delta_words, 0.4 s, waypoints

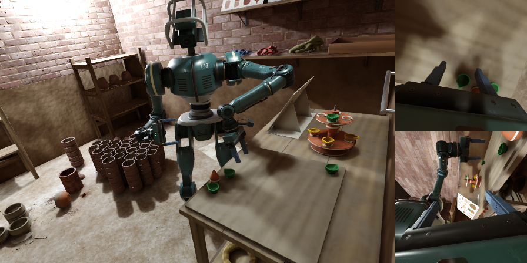R -177 472 1033, 97 -11 -20, 3 93 -35, 110. L 126 526 813, 25 95 -19, -58 -1 -81, 68. Base. Camera 655, -6 43 90, 99 13 0

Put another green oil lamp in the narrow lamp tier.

L left 132 down 52 near 79 tipaway 2 cw 18 tipleft 2 B500500500
